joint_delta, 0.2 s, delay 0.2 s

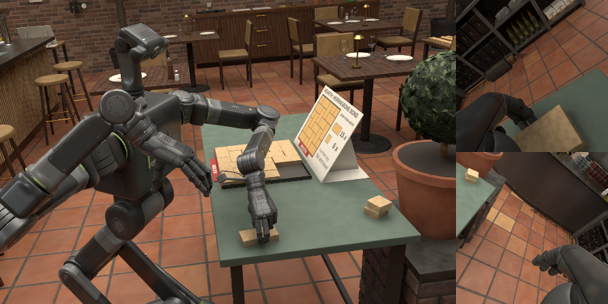R joints 109 81 -60 128 -78 91 -149, 331 -291 349, 0 0 -100, 94 35 0, 96, tips 15 -12 123, 21 106 124, 4 106 125, -13 107 122, -28 104 102. L joints 71 41 -91 122 45 -54 38, 380 32 22, 1 0 -100, -61 79 -1, 52, tips 15 -13 124, 24 -80 125, 6 -80 125, -10 -40 65, -21 -39 58. Torso joints 269. Base. Camera 784 -969 783, -40 82 -41, 91 41 -7

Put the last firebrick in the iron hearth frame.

L504503503506503493505484t503469493i499517497m500516496r500500496l501499496 B500500500
